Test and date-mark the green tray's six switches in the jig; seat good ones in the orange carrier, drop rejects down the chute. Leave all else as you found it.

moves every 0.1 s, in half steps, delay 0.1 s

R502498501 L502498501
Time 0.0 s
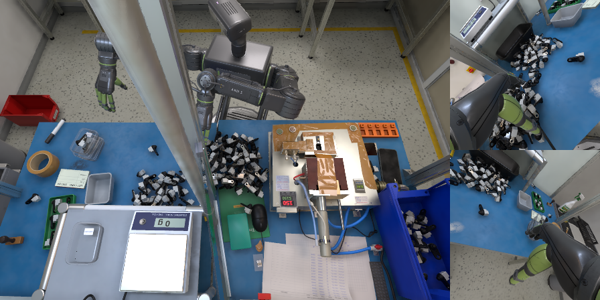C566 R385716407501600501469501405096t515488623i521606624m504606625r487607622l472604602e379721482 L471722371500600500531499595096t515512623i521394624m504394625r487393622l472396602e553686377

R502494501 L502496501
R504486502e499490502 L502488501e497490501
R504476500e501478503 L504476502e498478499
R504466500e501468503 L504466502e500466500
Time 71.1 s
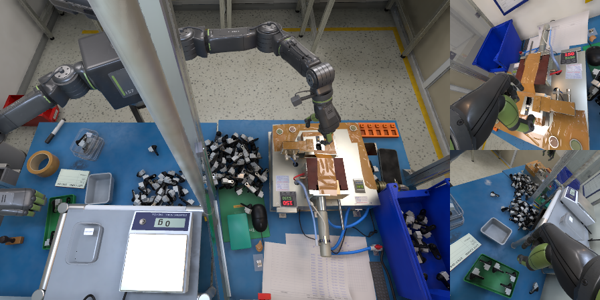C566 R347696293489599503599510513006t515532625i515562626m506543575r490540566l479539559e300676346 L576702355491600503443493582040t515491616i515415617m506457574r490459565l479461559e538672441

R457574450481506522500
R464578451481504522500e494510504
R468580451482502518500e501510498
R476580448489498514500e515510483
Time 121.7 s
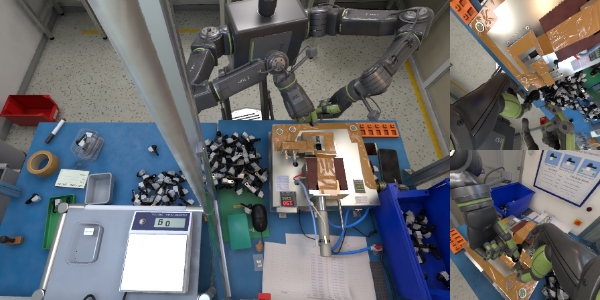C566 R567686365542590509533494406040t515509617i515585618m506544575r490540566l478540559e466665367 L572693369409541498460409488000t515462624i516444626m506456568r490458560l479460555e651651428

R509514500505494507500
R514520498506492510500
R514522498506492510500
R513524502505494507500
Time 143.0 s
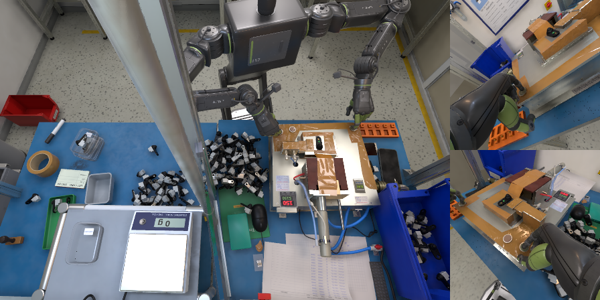C566 R549727377544584533532519407006t515532624i515564627m506544574r490540566l478539560e444673375 L626731386500598479500521598040t516491616i515415619m506457575r490460566l479461559e667680483

R491438496i500500499e489458513 L454428467509502500500i500500499e511474423
R488440497500498500500i500497499 L434444452511500501500
R488448497i501496499 L421466439512500499500
R491462496 L414482434513500500500
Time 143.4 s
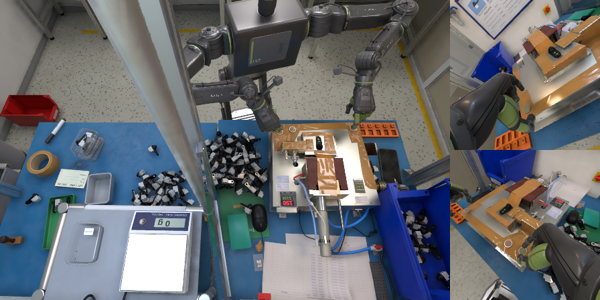C566 R548715376544584533533520408007t515532624i515564626m506544574r490540566l478539560e441665377 L615719377500599486501514599040t516491616i515415618m506457575r490460566l479461559e668673460

R493474497i500498499 L414484434513500500500
R496486500 L415482437512500499500e453458373
L418482440512500499500e446458387
R498498504 L431486451511500501500
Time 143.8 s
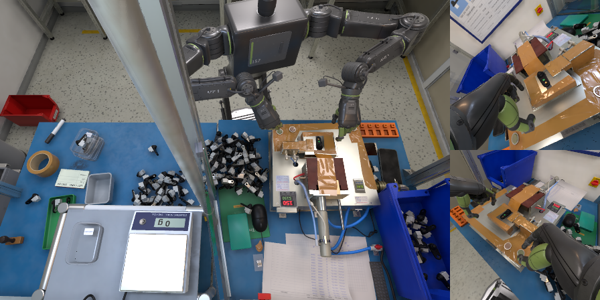C566 R547711375544584533533520408005t515532624i515562625m506544574r490540566l478539560e440664378 L599717365500600495501505600040t516491616i515415618m506457575r490460566l479461559e661666438

L444488459509500500500
L459490471504500500500
L474494481502500501500
L488496492
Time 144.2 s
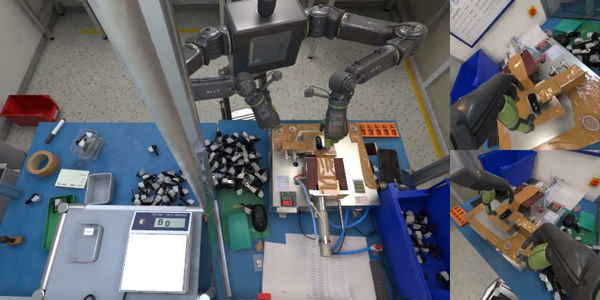C566 R547711375544583533533520408005t515532624i515561625m506544574r490540566l478539560e440664378 L586714355501600502501498600040t516491616i515415618m506457575r490460566l479461559e650661422

hold
hold
hold
hold
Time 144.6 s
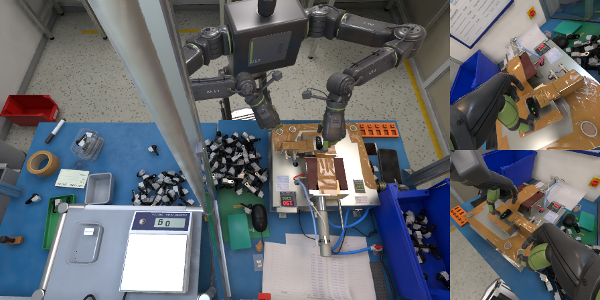C566 R547711375544583533533520408005t515532624i515561625m506544574r490540566l478539560e440664378 L585714354500600503501497600040t516491616i515415618m506457575r490460566l479461559e649661421

hold
L501500503
R501498503
hold
L501498503
hold
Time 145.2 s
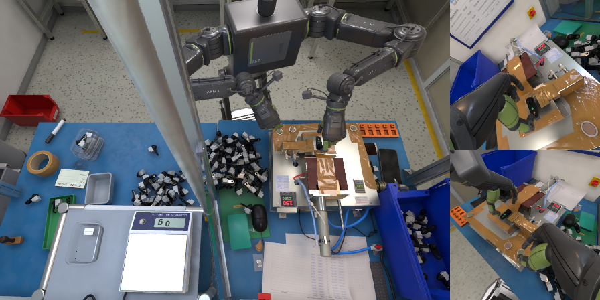C566 R547711375544583533533520408005t515532624i515561625m506544574r490540566l478539560e440664378 L585714354500600503501497600040t516491616i515415618m506457575r490460566l479461559e649661421

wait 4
R496478500497496501500 L505514504
R489458495495492502500 L506528505
R477462489489484504500 L506530505
R468476484485476504500 L505526507
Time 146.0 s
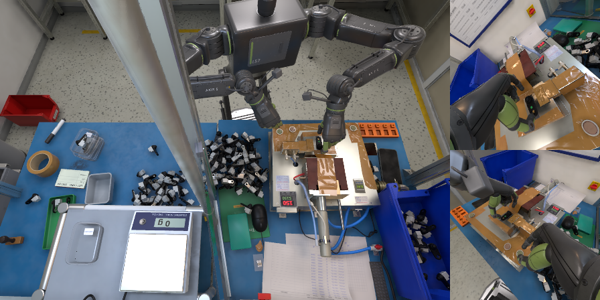C566 R545706374541585533537517409005t515532624i515561625m506544574r490540566l478539560e437662380 L586718355500600503501497600040t516491616i515415618m506457575r490460566l479461559e650664421

R462486482482470505500 L502522505
R459490480482468505500 L499518502501502498500
R459492480482470505500
R460492478482470505500 L499508502i500499500
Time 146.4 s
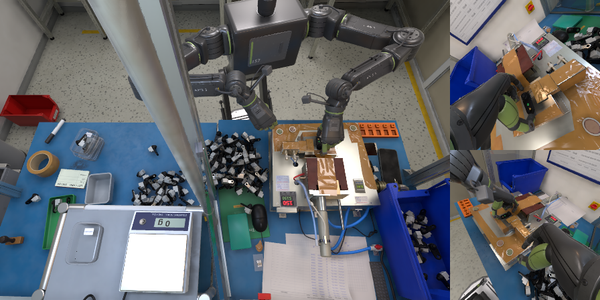C566 R537703370533590530554509416005t515532624i515561625m506544574r490540566l478539560e432664384 L586722355500600502501498600040t516491616i515416617m506457575r490460566l479461559e651665421

R461492479481470506500e476506522
R461492479481468506500e479504521
R461492479481468506500 Li500498501
R460492478481470506500 Lt499500500i500497501
